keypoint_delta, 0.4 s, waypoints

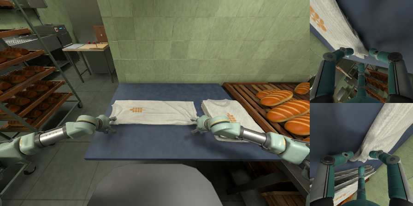R 281 553 415, -1 76 65, 0 -65 76, 45, tips 0 -30 146, 27 15 147, -27 15 147. L -299 554 420, 0 76 65, 1 65 -76, 45, tips 0 30 146, 26 -15 147, -27 -15 147. Base. Head 0 42. Camera 596, 0 67 74, 100 0 0

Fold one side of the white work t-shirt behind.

R494454469500513469500520486t500500501i500500500m499500500 L500453466501508476501526478i500500500m500500500 B500500500
